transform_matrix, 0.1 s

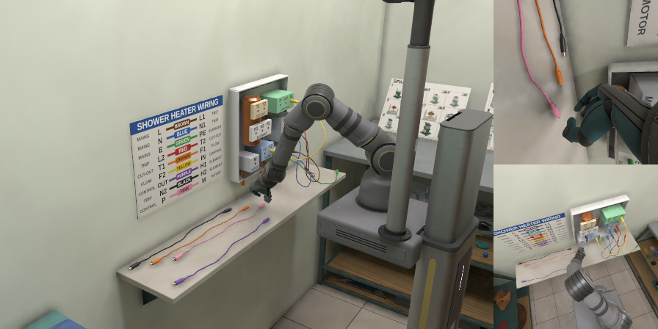R 504 17 42, 5 -58 -81, 100 8 0, 7, tips 15 25 90, 15 54 92, 6 36 62. Base. Camera -510 1363 835, 59 -72 -37, -77 -63 1
matrix: -0.064 0.997 0.051 0.504 0.807 0.081 -0.585 0.017 -0.587 0.003 -0.810 0.042; gripper: 0.007; thumb: 0.015 0.025 0.090; index: 0.015 0.054 0.092; middle: 0.006 0.036 0.062
base: 0.000 0.000 0.000

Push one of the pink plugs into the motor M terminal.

matrix: -0.155 0.981 0.116 0.508 0.794 0.194 -0.577 0.021 -0.588 0.003 -0.809 0.022; gripper: 0.011; thumb: 0.015 0.022 0.090; index: 0.015 0.056 0.092; middle: 0.006 0.037 0.062
